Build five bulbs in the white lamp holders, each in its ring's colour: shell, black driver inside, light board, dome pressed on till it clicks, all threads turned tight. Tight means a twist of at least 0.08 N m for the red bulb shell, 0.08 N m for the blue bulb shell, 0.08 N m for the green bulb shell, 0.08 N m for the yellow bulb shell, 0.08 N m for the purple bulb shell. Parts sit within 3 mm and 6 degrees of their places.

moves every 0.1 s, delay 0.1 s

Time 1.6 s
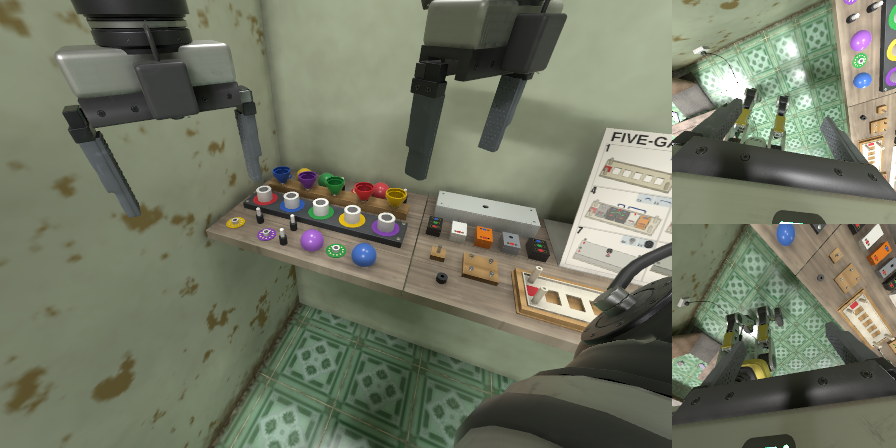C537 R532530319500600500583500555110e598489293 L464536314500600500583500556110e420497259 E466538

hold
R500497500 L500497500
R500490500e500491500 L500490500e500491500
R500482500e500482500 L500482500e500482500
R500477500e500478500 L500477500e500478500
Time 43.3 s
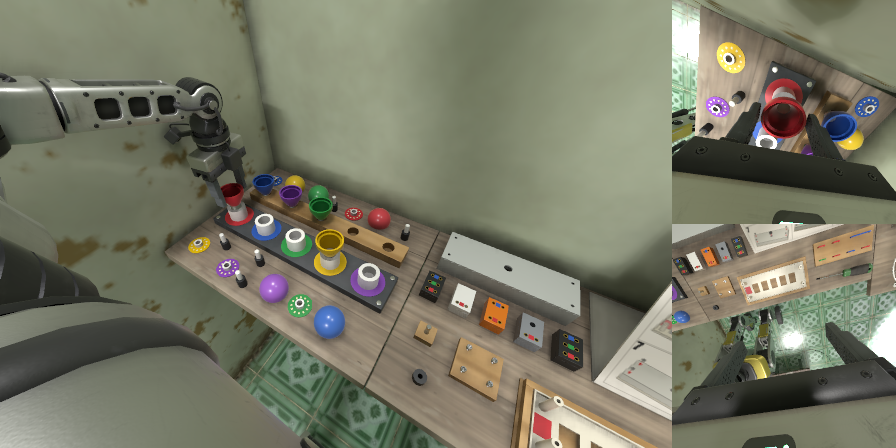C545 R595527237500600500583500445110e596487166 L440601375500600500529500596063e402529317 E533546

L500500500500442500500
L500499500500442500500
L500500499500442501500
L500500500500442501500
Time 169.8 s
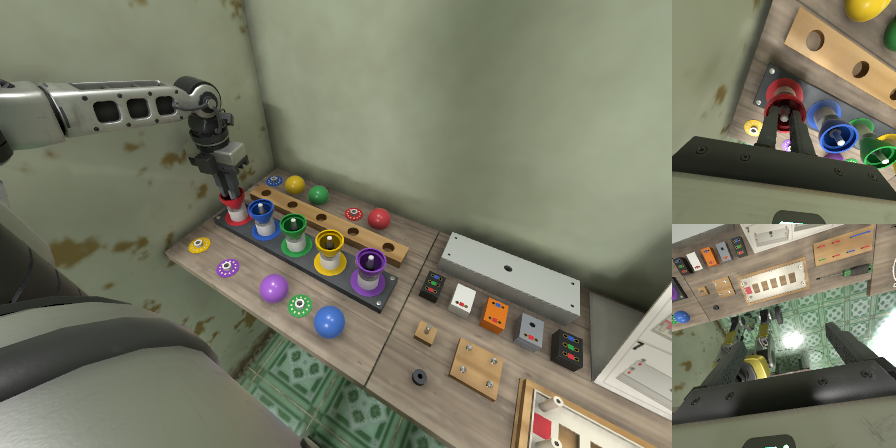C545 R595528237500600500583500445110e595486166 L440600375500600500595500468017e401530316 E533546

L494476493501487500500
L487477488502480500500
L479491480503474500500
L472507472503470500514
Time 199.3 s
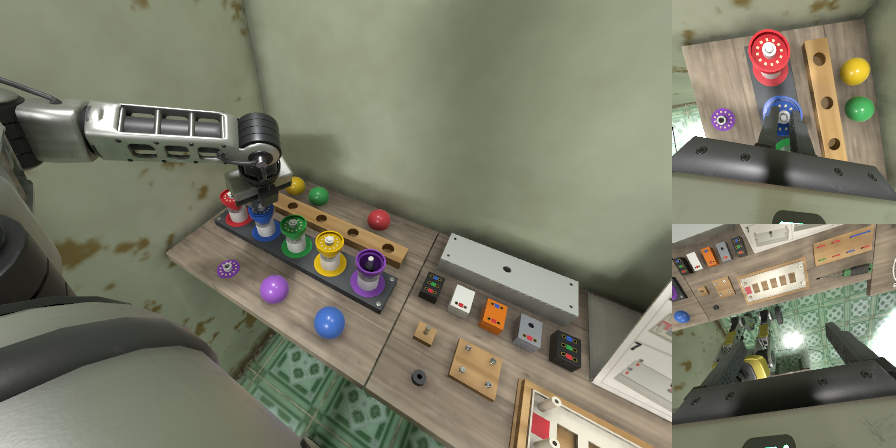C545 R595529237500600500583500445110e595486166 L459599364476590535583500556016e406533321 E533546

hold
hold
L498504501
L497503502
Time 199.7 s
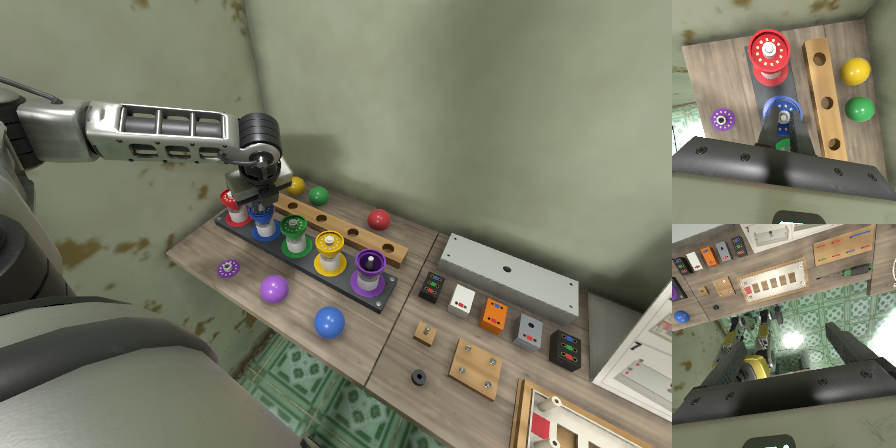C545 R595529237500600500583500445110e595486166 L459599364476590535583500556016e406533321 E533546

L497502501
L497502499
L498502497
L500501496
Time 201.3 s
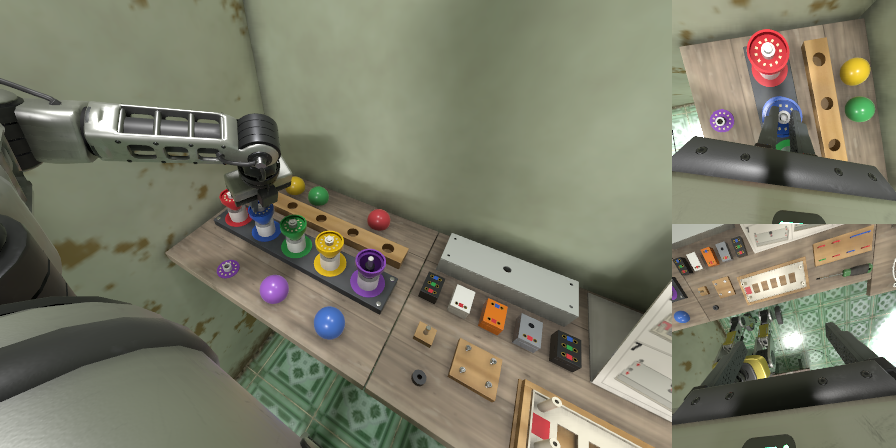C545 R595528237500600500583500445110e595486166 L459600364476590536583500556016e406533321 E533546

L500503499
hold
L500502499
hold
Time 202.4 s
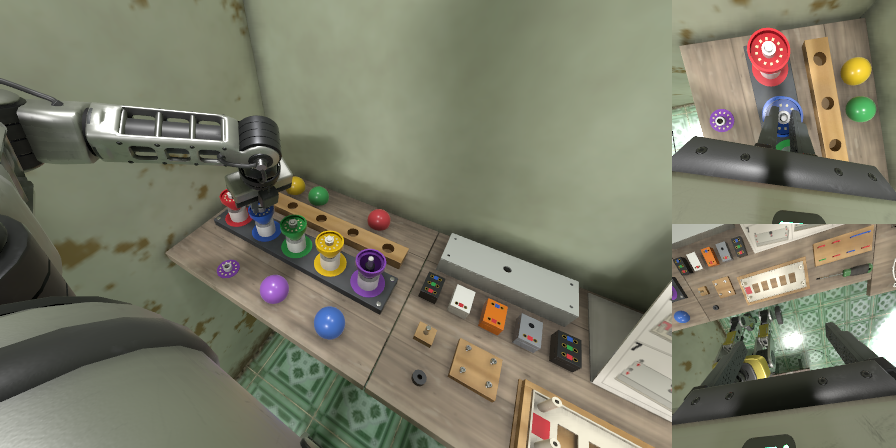C545 R595528237500600500583500445110e595486166 L459600364476590536583500556021e406534321 E533546

hold
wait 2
L500492499498500499500
L498485496497500498500
L493484489495500497500
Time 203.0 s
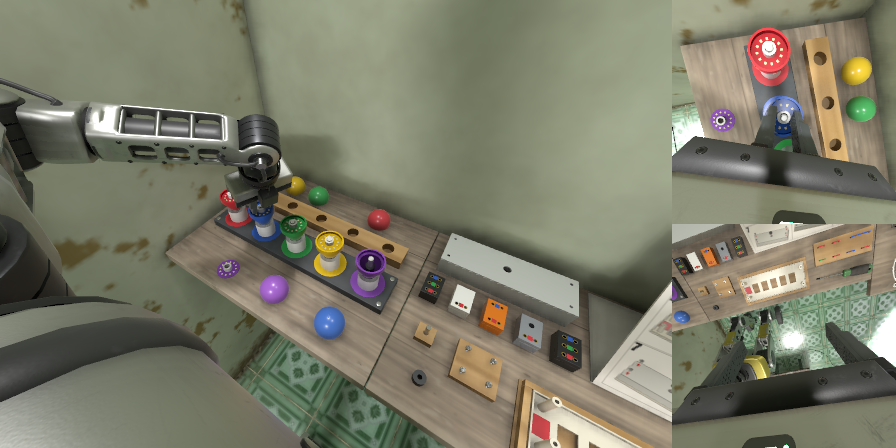C545 R595528237500600500583500445110e595486166 L459599364477591535583500556021e406533321 E533546

L487488482492500495500
L481500474490500493500
L476514468488500491510
L475522465487500491500
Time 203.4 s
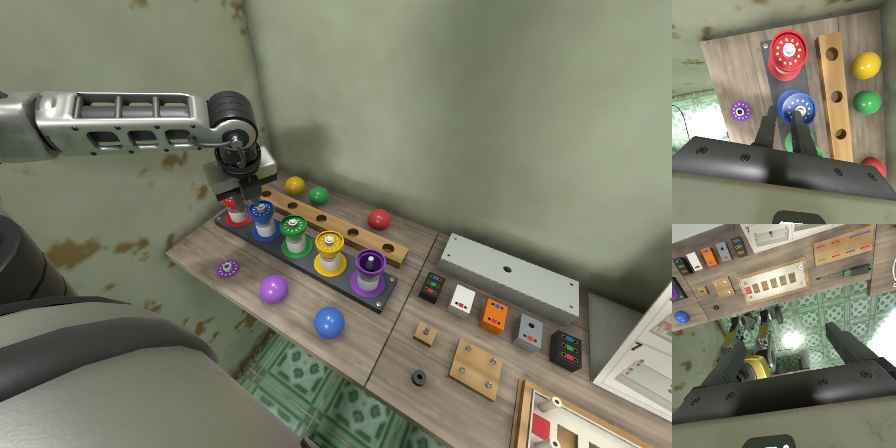C545 R595528237500600500583500445110e595486166 L454594356483596525583500556021e398531313 E533546

L477523467487500492500
L482522473489500493500
L486519480491500494500
L491515487494500496500
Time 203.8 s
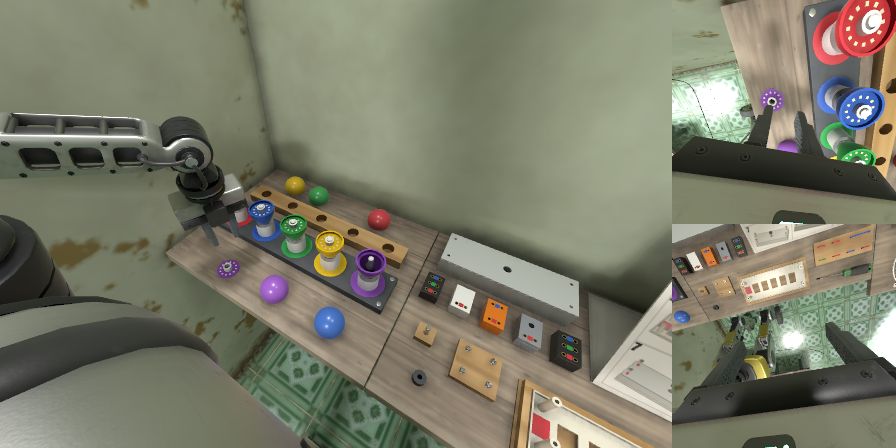C545 R595528237500600500583500445110e595486166 L444604343496600507583500556031e389528300 E533546

L495510494496500498500
L498505498498500499500
hold
L500500500
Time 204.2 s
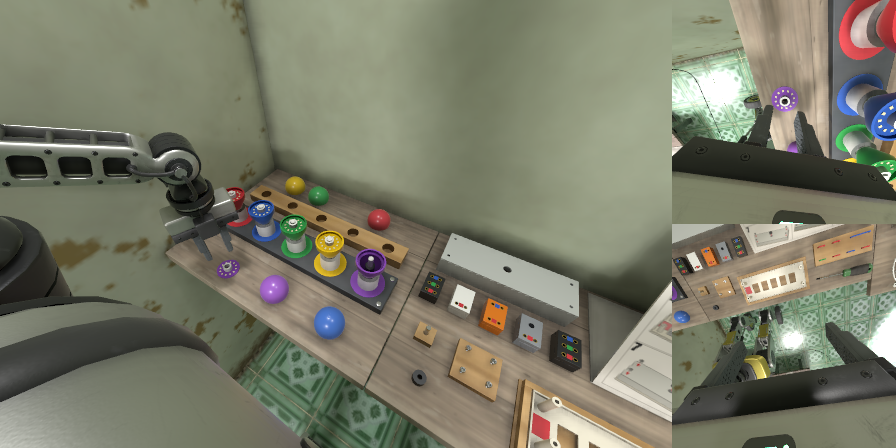C545 R595528237500600500583500445110e595486166 L441609339500600500583500556031e388527298 E533546

hold
hold
L501507500
L501515500
L500521499
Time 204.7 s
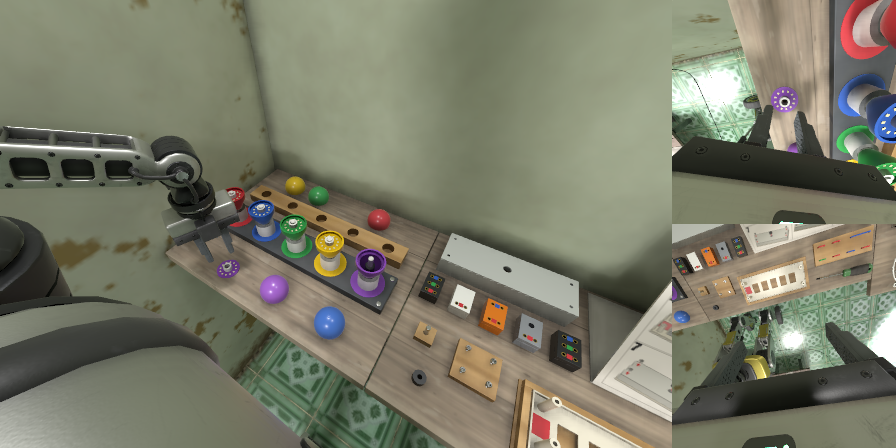C545 R595528237500600500583500445110e595486166 L441611339500600500583500556031e388527299 E533546

L499523500
L500520500
L500516500
L500511500
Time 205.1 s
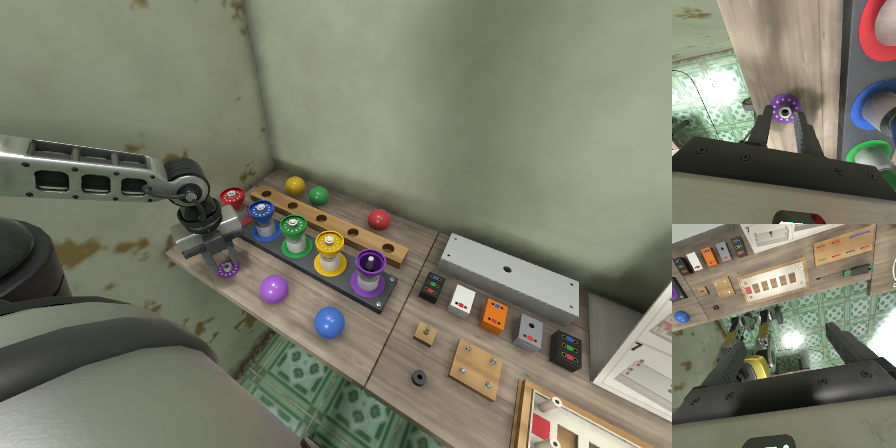C545 R595528237500600500583500445110e595486166 L441620339500600500583500556031e390529302 E533546

L500506500
L500502500
hold
L500500500500500500481
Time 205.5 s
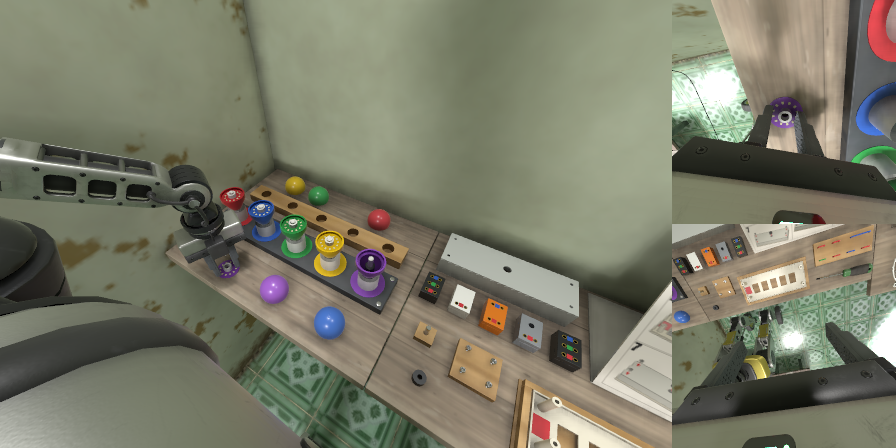C545 R595528237500600500583500445110e595486166 L441622339500600500583500556031e391529304 E533546

hold
hold
hold
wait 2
L501489500
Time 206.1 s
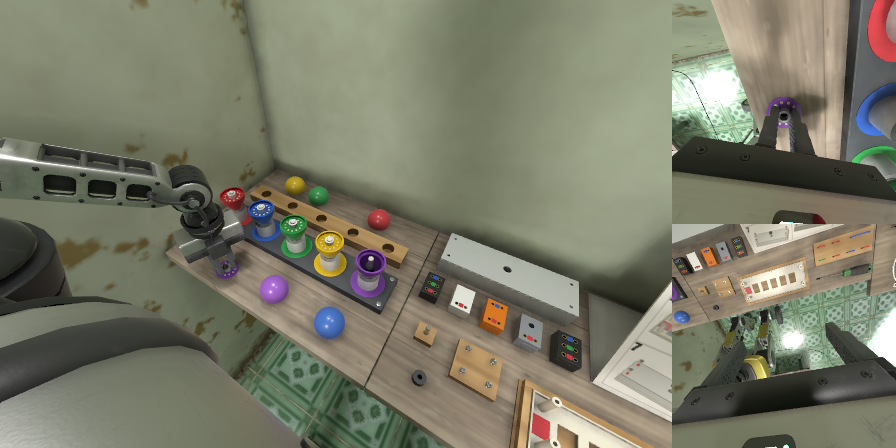C545 R595528237500600500583500445110e595486166 L441622339500600500583500556016e391529304 E533546

L505476499
L517467497
L531464495
L541468495
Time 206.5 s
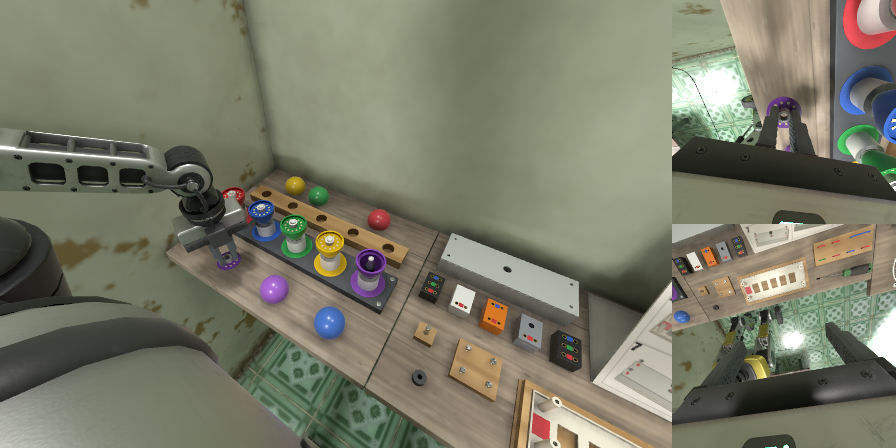C545 R595528237500600500583500445110e595486166 L446611338500600500583500556016e390528302 E533546

L547474494
L550480493
L552484492e531507537
L553487492e537504538
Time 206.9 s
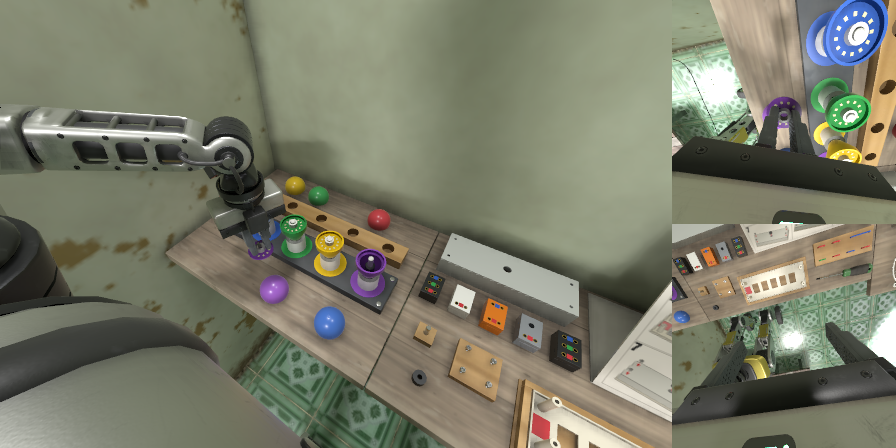C545 R595528237500600500583500445110e595486166 L467601335500600500583500556016e398532312 E533546

L553488492e541503536
L553489492e545504533
L553489492e550500530
L553491492e553499526
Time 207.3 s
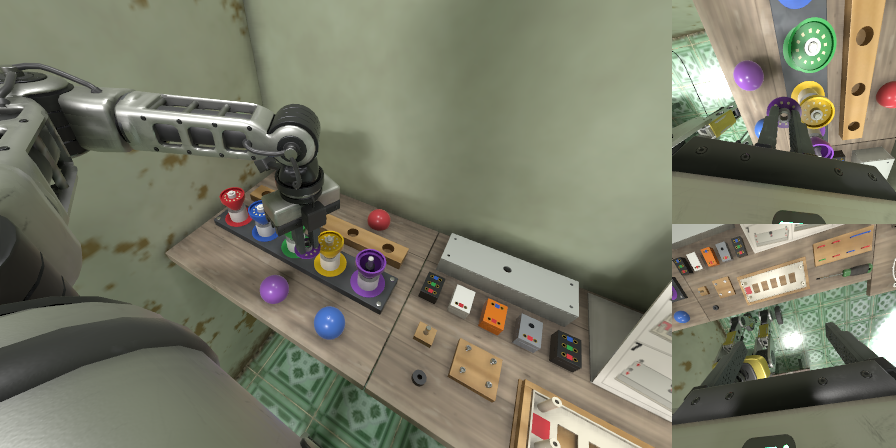C545 R595528237500600500583500445110e595486166 L490595331500600500583500556016e416533328 E533546

L552493492e552503520
L546497493e546503514
L538502494
L524507496
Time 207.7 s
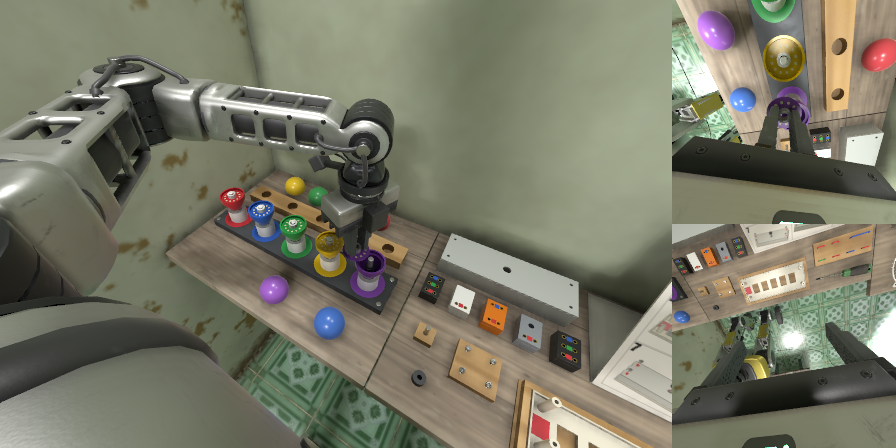C545 R595529237500600500583500445110e595486166 L511593328499600500583501556016e438534337 E533546

L512508498
L504505500
hold
hold
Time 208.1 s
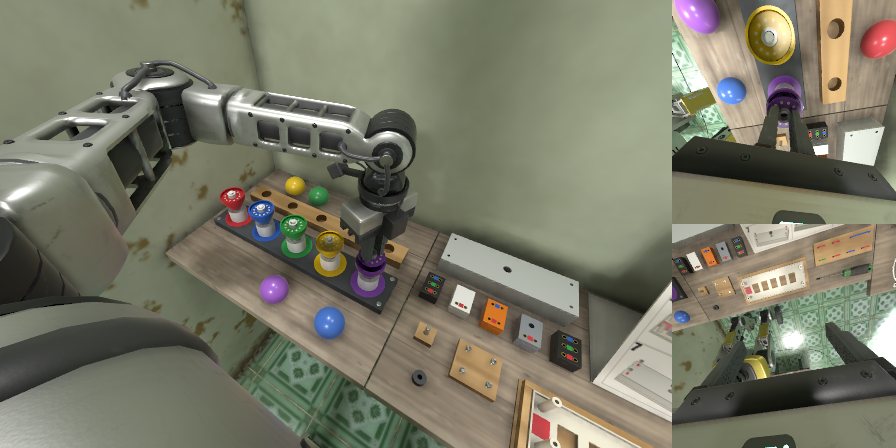C545 R595528237500600500583500445110e595486166 L517595327500600500583500556016e446535338 E533546

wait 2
L499506500
L499511500
L500512501
L500511500
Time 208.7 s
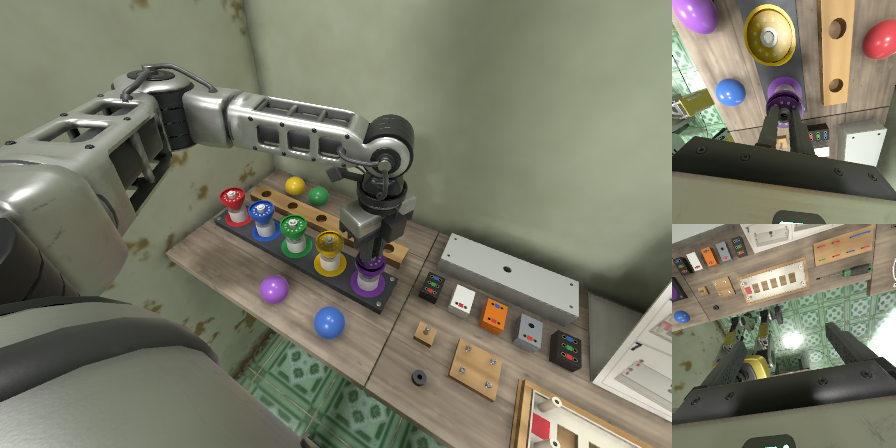C545 R595528237500600500583500445110e595486166 L516598327500600500583500556016e445536338 E533546

L500508500
L500506500
hold
hold
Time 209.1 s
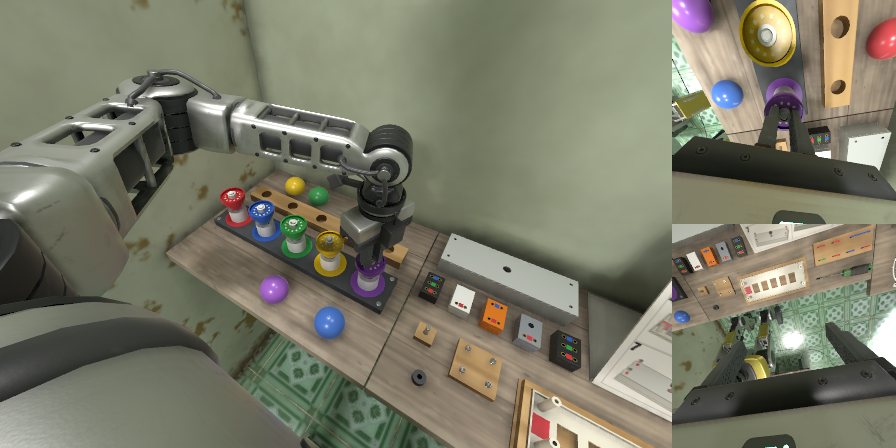C545 R595529237500600500583500445110e596486166 L517600327500600500583500556016e446537339 E533546

hold
L499504502
L497503503
L497502502
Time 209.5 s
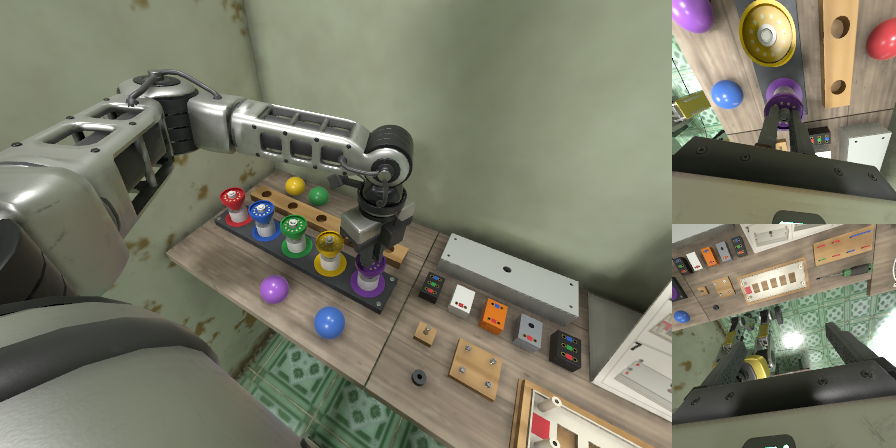C545 R595529237500600500583500445110e595486166 L517600327500600500583500556016e446537339 E533546

L496502500
L497503498
L499503497
L501503497
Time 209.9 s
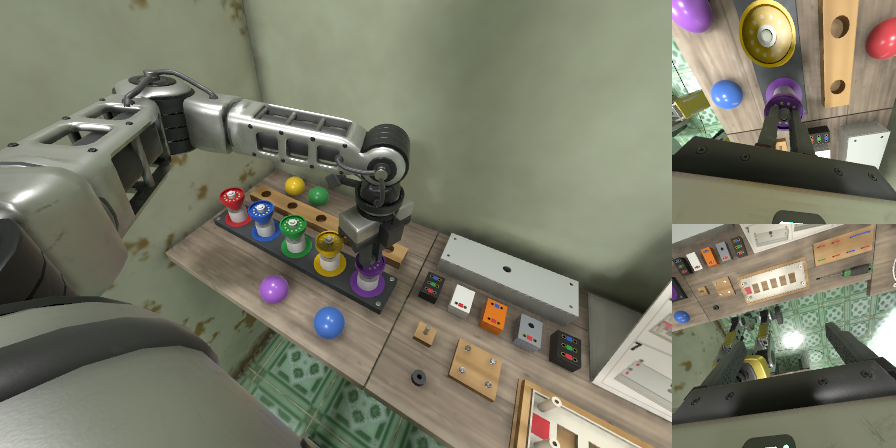C545 R595529237500600500583500445110e595486166 L516600327501600500583499556016e445537338 E533546

L502503497
L503502499
L503502502
L501502503
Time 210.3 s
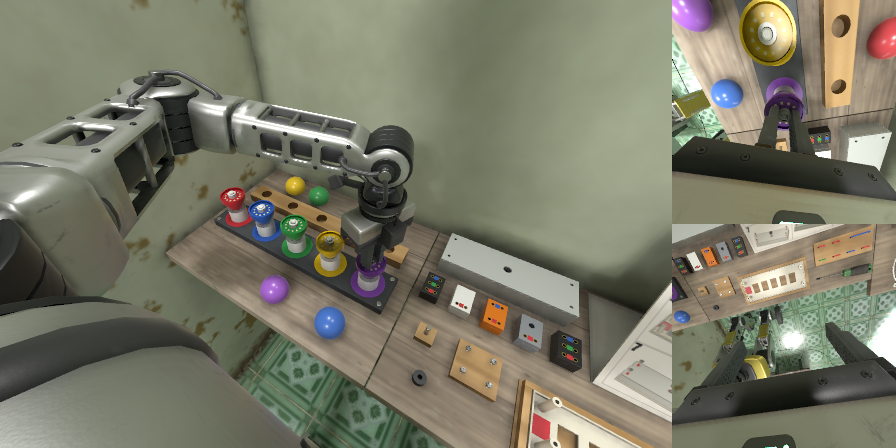C545 R595528237500600500583500445110e596486166 L517600327500600500583500556016e446538338 E533546

L499502504
L497501504
L496501503
L498502501
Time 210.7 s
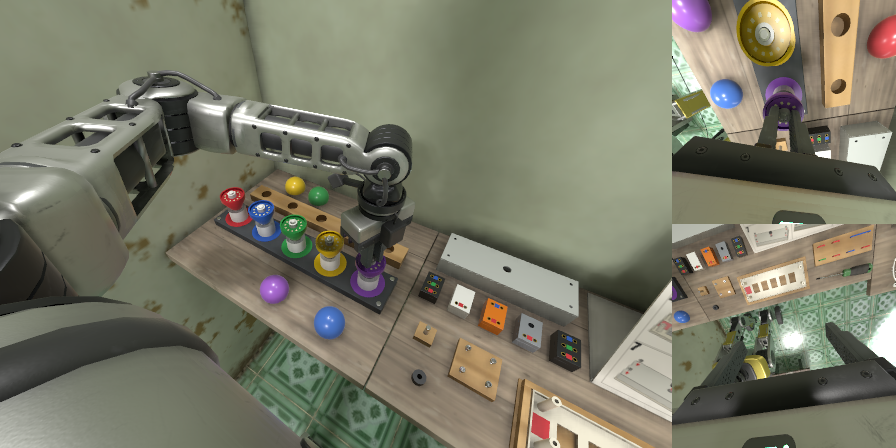C545 R595528237500600500583500445110e595486166 L517601328500600499583500556016e446538338 E533546

L499502500
L499503500
hold
L499504500
hold
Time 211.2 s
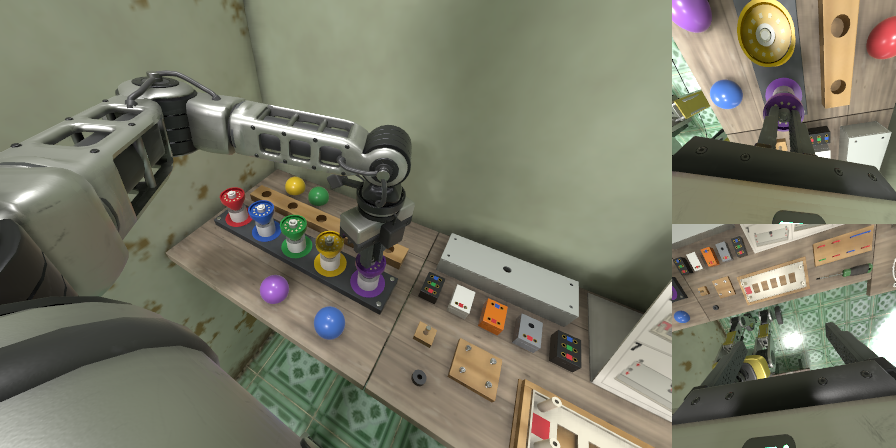C545 R595528237500600500583500445110e595486166 L517601327500600500583500556016e446538338 E533546

hold
L498503502
L496502503
L495502502
L495502499
L496502497
